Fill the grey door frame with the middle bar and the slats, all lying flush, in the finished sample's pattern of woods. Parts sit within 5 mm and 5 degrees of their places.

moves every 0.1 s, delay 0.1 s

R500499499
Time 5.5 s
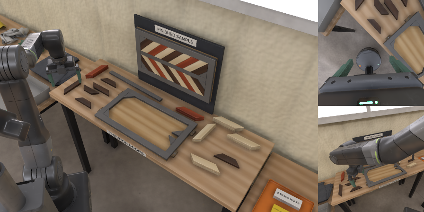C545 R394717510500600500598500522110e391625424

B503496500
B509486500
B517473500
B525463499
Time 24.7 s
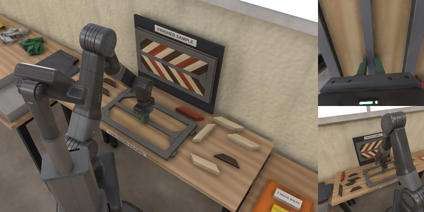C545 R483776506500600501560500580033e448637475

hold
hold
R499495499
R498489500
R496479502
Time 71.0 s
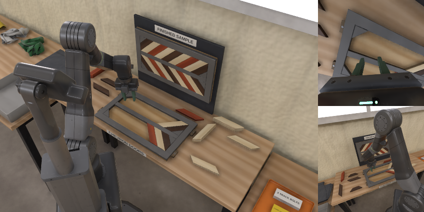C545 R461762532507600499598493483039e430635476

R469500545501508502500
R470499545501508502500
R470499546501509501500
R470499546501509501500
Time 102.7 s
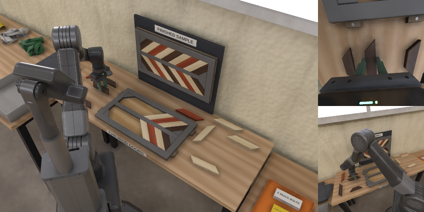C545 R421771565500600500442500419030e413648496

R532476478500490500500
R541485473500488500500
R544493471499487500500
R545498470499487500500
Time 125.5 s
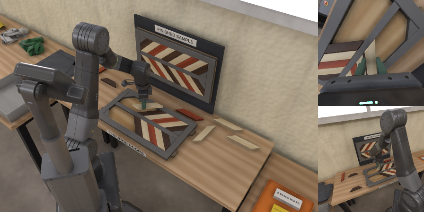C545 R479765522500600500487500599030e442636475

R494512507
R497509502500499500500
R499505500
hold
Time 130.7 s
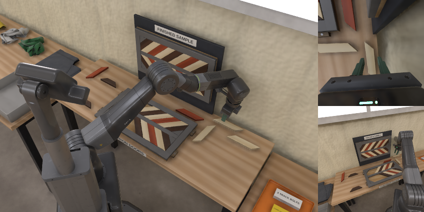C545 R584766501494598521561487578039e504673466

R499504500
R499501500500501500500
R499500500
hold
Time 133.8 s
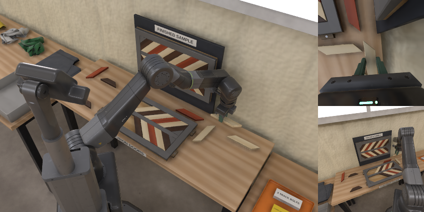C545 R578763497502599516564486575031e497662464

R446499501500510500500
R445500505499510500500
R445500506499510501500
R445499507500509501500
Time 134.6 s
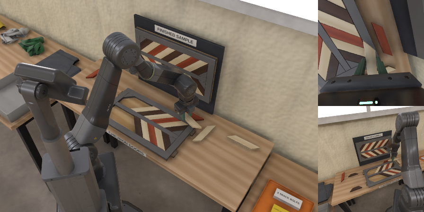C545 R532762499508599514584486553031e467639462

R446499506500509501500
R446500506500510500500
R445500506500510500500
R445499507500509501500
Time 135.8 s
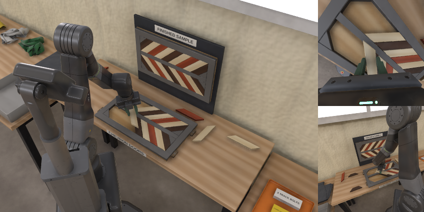C545 R465765506513599510598486515031e431628462

R495510500501501500500
R498507499
hold
R500501500
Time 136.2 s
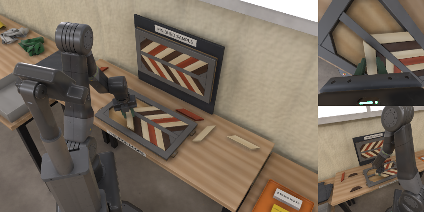C545 R463769506512599511598486513031e431630466

hold
hold
R500500499
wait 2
R500502500
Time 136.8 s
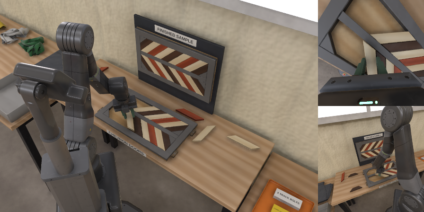C545 R463770506512599511598486513031e431630466

R500504500
R500505500
R499505499
R500504499
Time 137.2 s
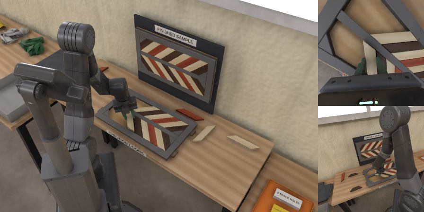C545 R463772507512599511598486513031e432631468

R502503498
R503502497
R503501497
R501501498
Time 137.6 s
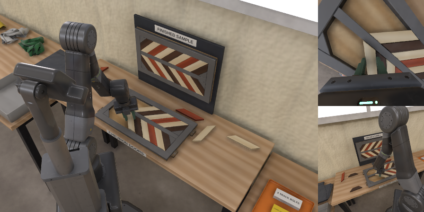C545 R464773506512599511598486513031e433632470

R500501498500500500510
R500501499500500500509
hold
hold
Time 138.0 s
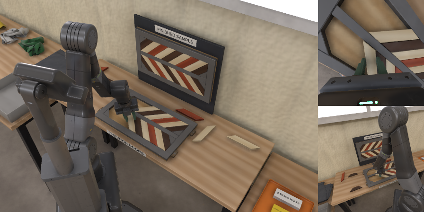C545 R465774506512599511598486513031e434632470

hold
hold
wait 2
R499495499
R500489499
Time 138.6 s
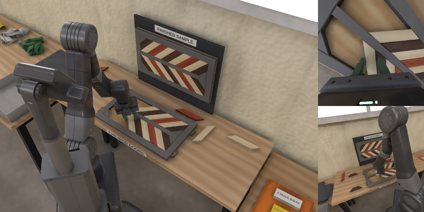C545 R465773506512599511598486513040e433632469

R506480501500498500500
R514475502499495500500
R528478504499491500500
R541485507498487500500
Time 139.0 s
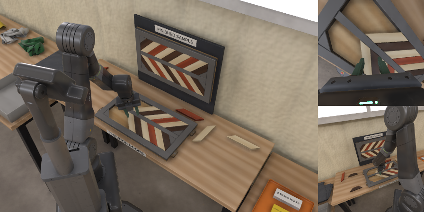C545 R469765506512599511597486519040e433629463

R549492509498485500500
R551497510498484500500
R552499509498484499500
R552500509498484499500
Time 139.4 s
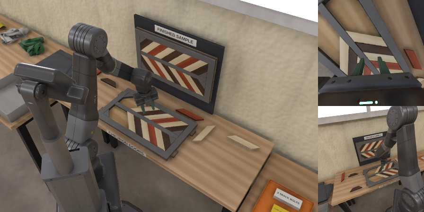C545 R490762511509599510591488540040e442631464

R551500508498484499500
R551500508498484499500
R551499509498484499500
R550500509498484499500
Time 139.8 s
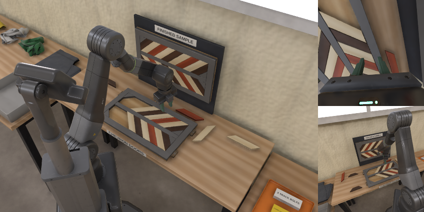C545 R516762516507599509576489564040e459639471

R546502508499485498500
R540504506499487498500
R530507505499490499500
R522510504499493499500
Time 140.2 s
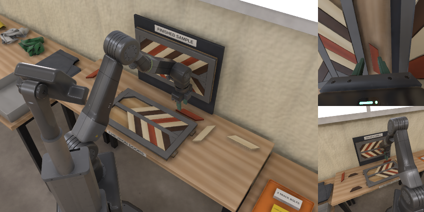C545 R533764519506599508563490577040e468645474

R512510502
R504509500
R500506499
R499503499
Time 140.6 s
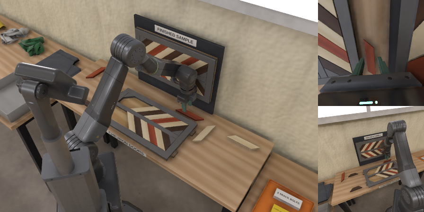C545 R537769520506599508560490579040e473650477

R499501499
hold
hold
hold
R498504500
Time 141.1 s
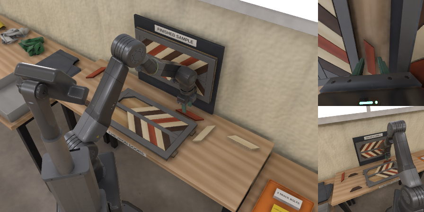C545 R537769520507599508560490579040e473650477

R498509500
R498514499
R499515499
R499512499
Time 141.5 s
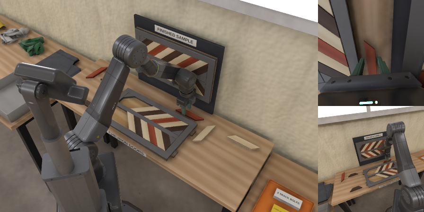C545 R537774520507599508560490579040e474652479

R499509499
R500504499501499500500
hold
R499499499500500500500
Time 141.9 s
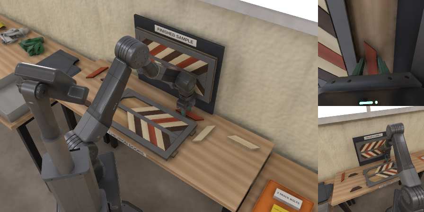C545 R537777520506599509559489580040e476654480

R499499500500500500481
R499499500
hold
hold
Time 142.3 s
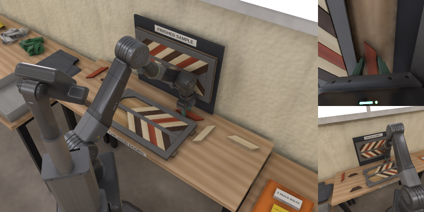C545 R537777520506599509559489580040e476654480

hold
hold
R499498499
R499494499
R499488499
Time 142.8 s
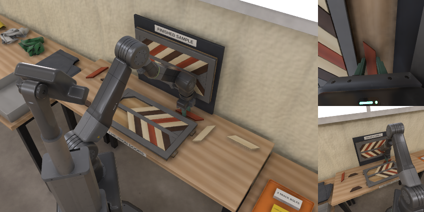C545 R537777520506599509559489580031e476654480

R495478499500502500500
R488470499500504500500
R472470498500507500500
R458476496500511500500
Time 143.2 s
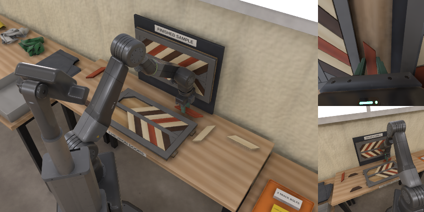C545 R535769520506599509562489578031e472649477

R448486496500514500500
R445495496500515500500
R445499495499515500500
R444499495500515501500
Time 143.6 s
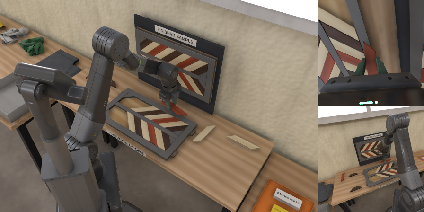C545 R511762518509599507577489562031e454637472

R444499495500515501500
R444500495500515500500
R444500495500515500500
R444499495500515501500
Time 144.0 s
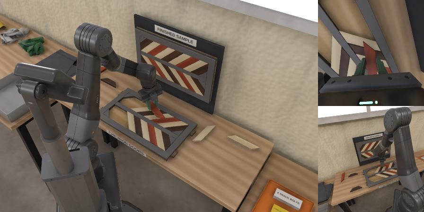C545 R490762516510599505588489546031e444633469

R446500496500515501500
R448502496500514501500
R455505496500512501500
R464509497500510500500
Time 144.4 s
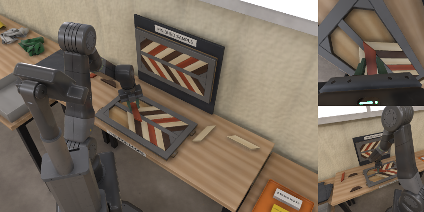C545 R467763514511599502596489526031e432630466

R476512498500507500500
R486513498500504501500
R494511499
R499507500
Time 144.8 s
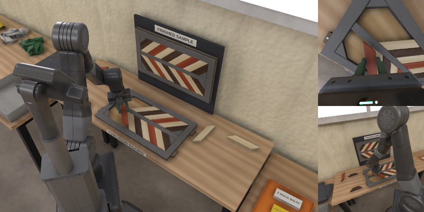C545 R455767513511599501598489515031e427631469

R500504500
hold
hold
hold
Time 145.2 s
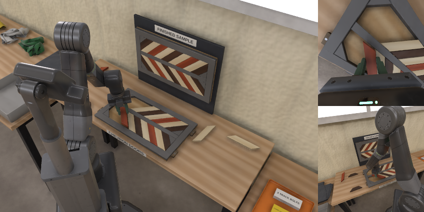C545 R455770513510599501598490515031e427632471

R500501499
R500503500
R500505500
R500505500
R500505499501501500500
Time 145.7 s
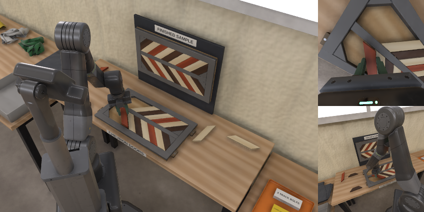C545 R455771513510599501598490515031e428632472

R501504499
R502504498
R501503498
R500502499500500500510
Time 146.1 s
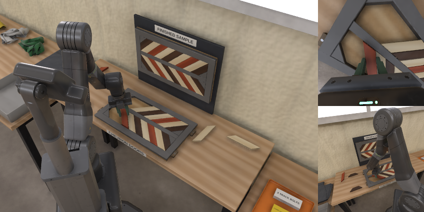C545 R456774513510599502599490514030e428634475

R500500499500500500509
hold
hold
hold
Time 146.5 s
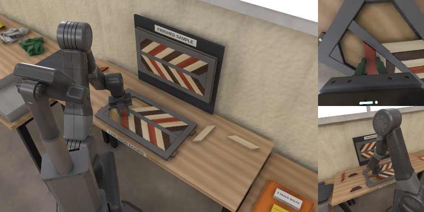C545 R456774513510599502599490514039e429634475

hold
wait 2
R499495500
R499489500
R497481505500501500500
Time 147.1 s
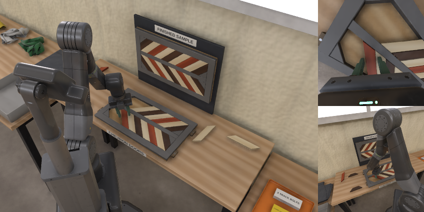C545 R456772513510599502599490514039e428633473

R493476512500503500500
R487478526500507500500
R481484538499510501500
R478492545499511502500
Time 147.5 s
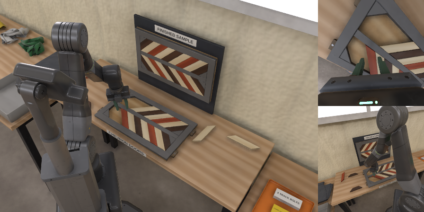C545 R452763521510599501599490507039e425631471

R477497547500511502500
R477499548501512501500
R477500548501512501500
R477500547501511502500
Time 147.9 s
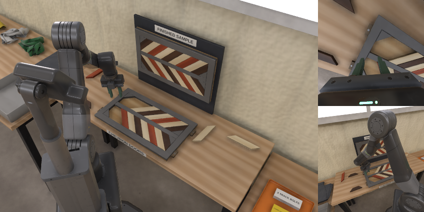C545 R443762539508600499599492491039e422636479

R477499547501511502500
R476499547501512502500
R477500547501512502500
R477500547501512502500
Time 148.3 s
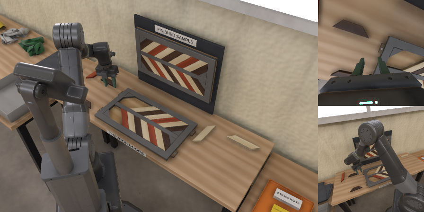C545 R432762560506600498596494474039e417644491

R477499547501512501500
R477499548501511501500
R477499548501511502500
R478500547502512502500
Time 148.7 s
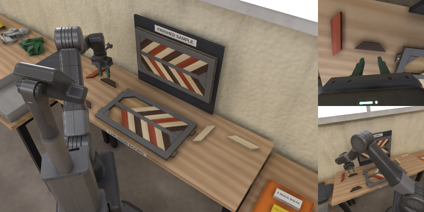C545 R422762581503600498590496457039e413655503

R478500546502511501500
R479502542501510501500
R482505537501509501500
R487509528501507501500
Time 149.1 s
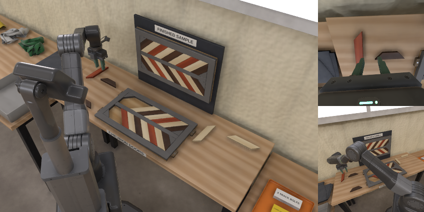C545 R412763601501600498582498443039e408671515

R490512519502505501500
R495512509
R498509503501501500500
R500505500
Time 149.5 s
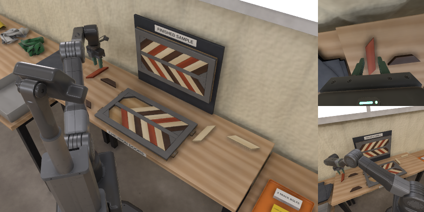C545 R408768610500600500577500436039e406683521

R500503499
R500501499
R500500499
hold
